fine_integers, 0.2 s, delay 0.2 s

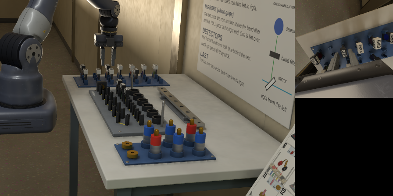R 416 323 74, 1 0 -100, 100 0 1, 31. Base. Camera 37 -1519 505, 28 91 -29, 96 -27 6
41577,32340,7371,22165,22217,64,3090,0,0,0

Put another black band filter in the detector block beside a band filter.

41662,32292,5803,22229,22195,54,3090,0,-1,1
